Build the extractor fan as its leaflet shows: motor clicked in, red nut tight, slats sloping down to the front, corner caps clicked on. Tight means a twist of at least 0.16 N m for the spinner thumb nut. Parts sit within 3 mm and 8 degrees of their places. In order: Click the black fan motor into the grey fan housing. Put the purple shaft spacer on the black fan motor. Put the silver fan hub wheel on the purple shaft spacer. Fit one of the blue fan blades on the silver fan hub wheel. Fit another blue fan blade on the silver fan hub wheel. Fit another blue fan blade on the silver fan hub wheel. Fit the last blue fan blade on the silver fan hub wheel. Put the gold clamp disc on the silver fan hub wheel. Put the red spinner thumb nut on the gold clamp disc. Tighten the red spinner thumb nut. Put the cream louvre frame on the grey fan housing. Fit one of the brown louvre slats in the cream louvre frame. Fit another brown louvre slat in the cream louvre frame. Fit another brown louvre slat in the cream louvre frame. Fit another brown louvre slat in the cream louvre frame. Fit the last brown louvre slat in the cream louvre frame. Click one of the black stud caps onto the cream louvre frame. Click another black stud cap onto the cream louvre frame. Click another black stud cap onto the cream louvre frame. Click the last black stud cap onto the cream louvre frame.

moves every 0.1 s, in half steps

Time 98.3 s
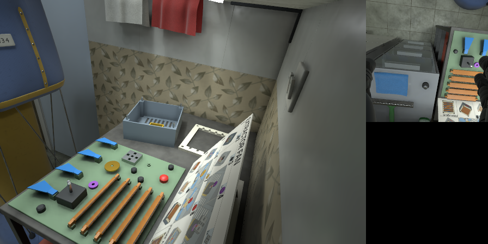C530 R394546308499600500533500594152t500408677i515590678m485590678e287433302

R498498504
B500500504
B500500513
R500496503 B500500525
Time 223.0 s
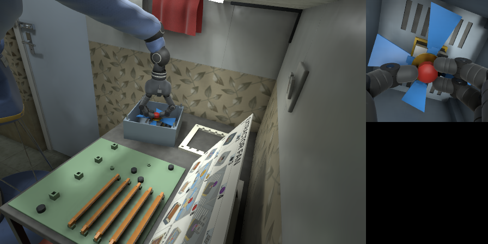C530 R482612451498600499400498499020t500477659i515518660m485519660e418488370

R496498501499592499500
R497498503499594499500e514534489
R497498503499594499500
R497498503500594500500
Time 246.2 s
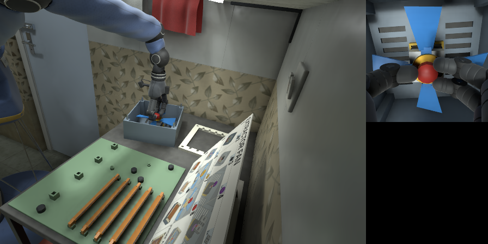C530 R481613451499600500536501593019t500477658i515518660m485519660e420496366

R500496503497592500500
R499496501499592499500
R499496501500588500500
R499496501500572500500e500486511
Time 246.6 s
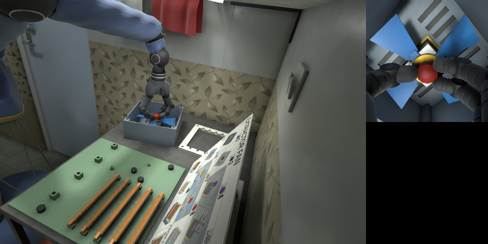C530 R481613451499600499588501548019t500476659i515517660m485519660e421500365

R499496501499548501500e492462521
R499494501500522500500
Rt500509496i500493497m500492497
R499496499500500500500
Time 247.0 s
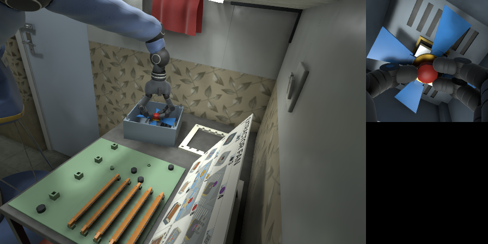C530 R481613451499600499596502527019t500476659i515517660m485519660e420495367

Rt500510495m500492496
Rt500506497i500495498m500495498
R499496501500496500500t500501500i500499500m500499500
R499496501500492500500t500499500i500501500m500501500
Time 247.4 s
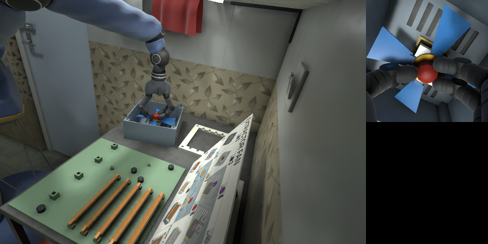C530 R481613451498600499596502528020t500476659i515517660m485519660e420495367

R499496501500490500500t500498500i500503500m500503500
R497498500500480500500t500497500i500504500m500504500
R497498500500460500500t500496500i500507500m500506500
R497496500500440500500t500496500i500506500
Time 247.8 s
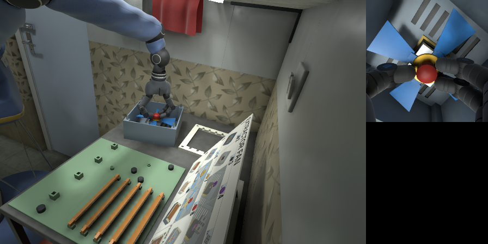C530 R482613451498600499590502544027t500472659i515522660m485523660e420493368

R497496500503420500500t500499500
R497496500503408500500t500501500
R497496500500404500500
R499496501500402500500
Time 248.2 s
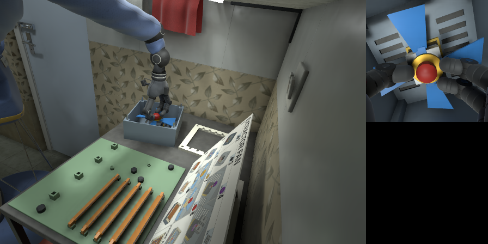C530 R482613451498600499542502591032t500472659i515526660m485526660e418488370

R497496500501404501500
R497496500503404500500
R497496500501404499500
R497496500501404499500e494470525
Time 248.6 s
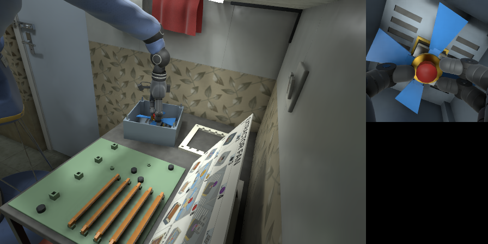C530 R482613451498600499469500595031t500472659i515526660m485526660e416483374

R496496501500404500500
R496496501500404500500
R497496500503404500500
R499496499503404500500
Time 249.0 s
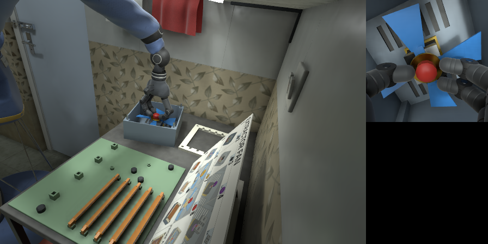C530 R482613451498600499418499557031t500472659i515526660m485526660e414475379

R497496500501404499500
R496496501500404500500
R497496500500404500500
R497496500503404500500
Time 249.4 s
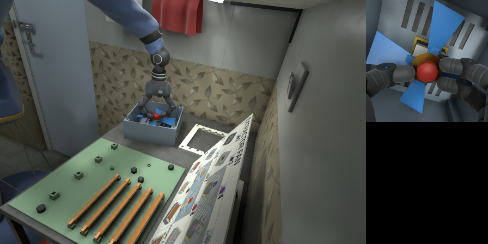C530 R482613451498600499403498477031t500472659i515526660m485526660e412469386

R497496500503404500500
R497496500501404499500e495474538
R497496500500404500500
R499496501501404501500
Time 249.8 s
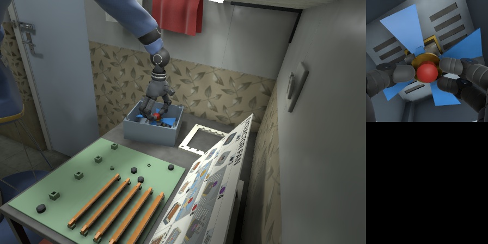C530 R482613451498600499445498417031t500472659i515526660m485526660e409462394

R499496501503404500500
R497496497503402500500
R496496498501400499500
R496496501501400499500
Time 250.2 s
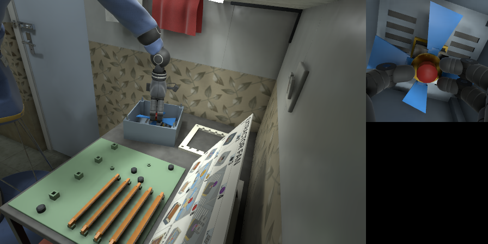C530 R482613451498600499507499400031t500472659i515526660m485526660e407456402

R497496500501406501500e499490534
R497498500501422501500e510514490
R499498499501448499500t500506500i500495500m500495500e517532454
R499496499501484499500e518532455
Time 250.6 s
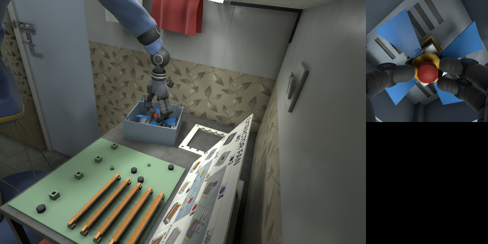C530 R482613451499600499569500427030t500473659i515525660m485525660e406457401

R497496500500506500500i500495500m500495500e516524474
Rt500499499i500495500m500495500e513516490
Ri500495500m500495500
Ri500495500m500499500
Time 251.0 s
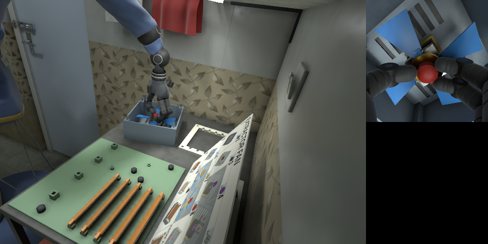C530 R482613451499600499567500426023t500474659i515519660m485520661e408459398

R497496500500502500500t500502499i500500499m500499499
R496496501t500506498i500498498m500497498
Rt500509496i500496497m500495497
Rt500507497
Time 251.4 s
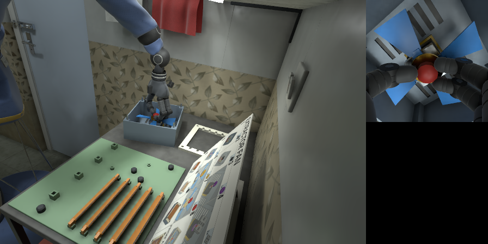C530 R482613451498600499567500425021t500476658i515519660m485519660e408459398

Rt500507497i500494497m500494497
R497496500500518500500m500494498e515522478
R497496500500542500500
R497496500500566500500t500507497i500493497m500493497
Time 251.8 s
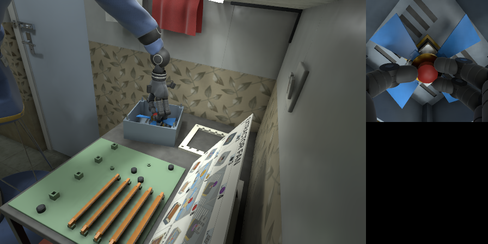C530 R482613451498600499554500416020t500476658i515519660m485519660e409462394

R497496500499586499500t500508497i500492497
R496496501499594499500t500509496i500491496m500492496
R496496501500596500500
R496496501499598501500
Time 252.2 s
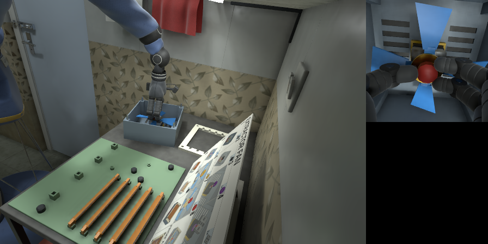C530 R482613451498600500478499402020t500476658i515519660m485519660e411468386

R496496501497598500500
R496496501499598499500
R496496501499598499500
R496496501500598500500
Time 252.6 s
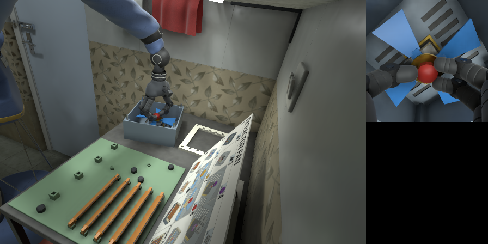C530 R482613450498600499417498444020t500476658i515518660m485518660e414475380

R497496503500598500500
R497496503499598499500
R497496503499596499500
R497496503500596500500
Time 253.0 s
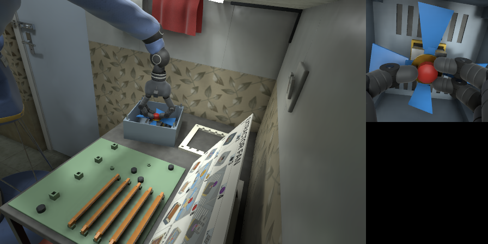C530 R482613450499600499401499516020t500476658i515518660m485518660e416482374

R497496503500594500500
R497496503497594500500
R497494503497594500500
R497496503499594499500
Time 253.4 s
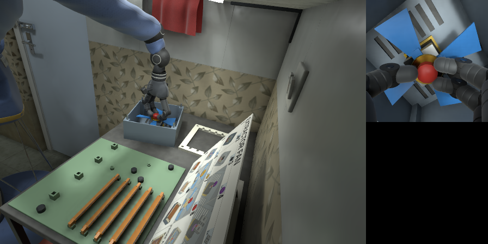C530 R482614450498600499438500578020t500476658i515518660m485518660e418488370

R499496501499592499500
R499494501499592499500
R499494501499592499500
R499496501499592501500
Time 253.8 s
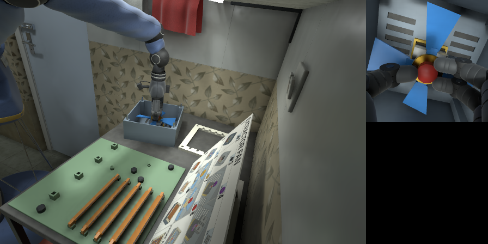C530 R481614451499600499504501600020t500476659i515518660m485519660e420493367

R499496501499594501500
R499494501499594499500
R499494501499592499500
R499496501499592499500
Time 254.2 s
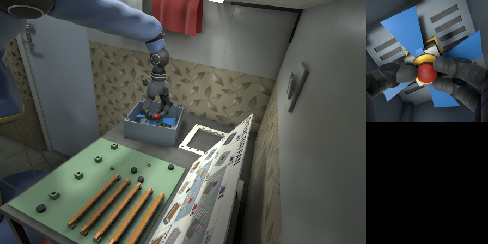C530 R482613451499600499569501572020t500476659i515517660m485519660e421498365

R499496501499590501500
R499496501499576501500e503494509
R500496500500558500500e494470517
R499496499499532499500
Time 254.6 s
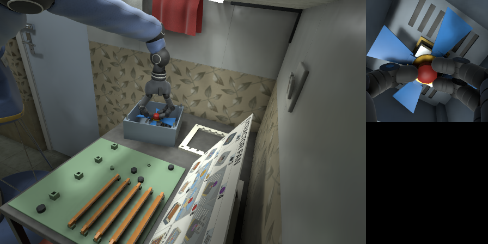C530 R481613451498600499595502532019t500476658i515516659m485519660e421496367

hold
R499498499500502500500
hold
R499496499500502500500
R499496499500512500500
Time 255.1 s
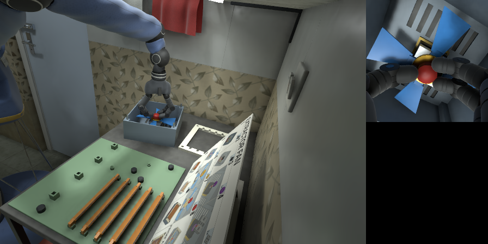C530 R481613451498600499596502527018t500476658i515515659m485519660e420495367

R499496499500522500500
R497498497500526500500
R497498497500526500500
R499498496500516500500
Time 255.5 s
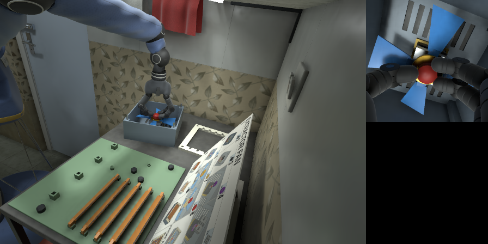C530 R481613451498600499600502510018t500477658i515515659m485520660e421496366

R499498496499506499500i500496497m500490496
hold
R499498496500502500500
Rt500506498i500497498m500492497
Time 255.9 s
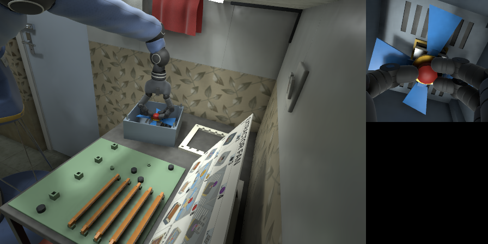C530 R481613451498600499600502507018t500477658i515515659m485520660e421496366

R499498496500496500500t500502499i500499499m500497499
R499498496500492500500t500499500i500501500m500501500
R499496496500488500500t500498500i500502500m500502500
R497494497500486500500t500497500i500504500m500504500
